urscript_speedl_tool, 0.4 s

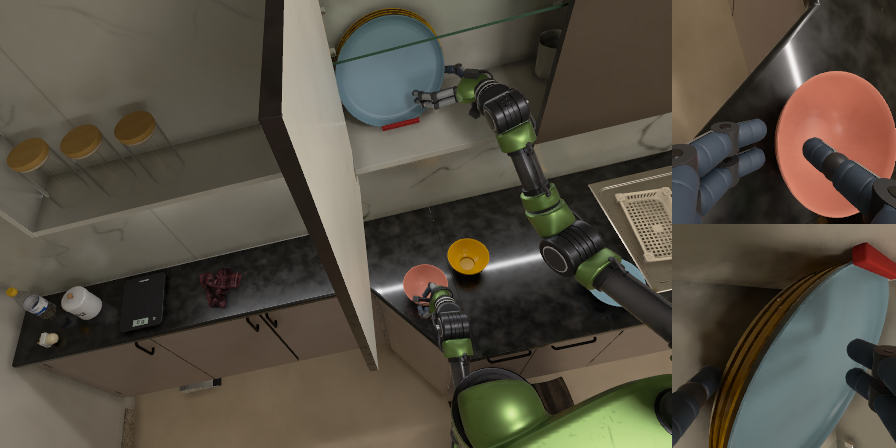R 97 780 900, -81 22 55, -56 0 -83, 90, tips 0 -55 146, 12 53 147, -12 53 147. L 42 1371 566, -35 87 36, 22 -30 93, 26, tips 0 22 146, 12 -21 147, -12 -21 147. Base. Camera 1474, -15 83 54, 98 18 0

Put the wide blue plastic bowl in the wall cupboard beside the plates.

speedl(in_tool([0.001, 0.016, -0.092, 0.00, 0.00, 0.00]), a=5) # right
rq_move(73) # right
set_thumb([0.000, 0.000, 0.000]) # right
set_index([0.000, 0.000, 0.000]) # right
set_middle([0.000, 0.000, 0.000]) # right
speedl(in_tool([-0.001, 0.001, 0.000, 0.00, 0.00, 0.00]), a=5) # left
rq_move(202) # left
set_thumb([0.000, 0.000, 0.000]) # left
set_index([0.000, 0.000, 0.000]) # left
set_middle([0.000, 0.000, 0.000]) # left
set_base([0.000, 0.000, 0.000])
